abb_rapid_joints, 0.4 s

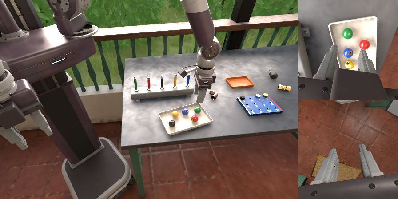R joints -23 9 34 110 0 27 23, 349 -66 298, 0 0 -100, 0 100 0, 41. L joints 42 67 8 77 1 27 6, 411 498 114, 1 0 -100, 74 -67 1, 43. Torso joints 853. Camera 682 6 588, -58 45 -68, 65 76 -4
T_ROB_R: MoveAbsJ [-23.0,8.6,34.0,110.0,-0.1,27.5,23.1], vmax, fine, tool0;
T_ROB_R: g_MoveTo 41.5;
T_ROB_L: MoveAbsJ [41.6,67.4,8.0,77.0,0.8,27.2,5.7], vmax, fine, tool0;
T_ROB_L: g_MoveTo 43.2;
Set_torso [852.8];

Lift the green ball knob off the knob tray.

T_ROB_R: MoveAbsJ [-22.9,7.1,33.5,110.1,-0.1,29.3,22.9], vmax, fine, tool0;
T_ROB_L: MoveAbsJ [41.6,66.0,8.0,78.0,0.8,27.7,5.7], vmax, fine, tool0;
Set_torso [814.0];
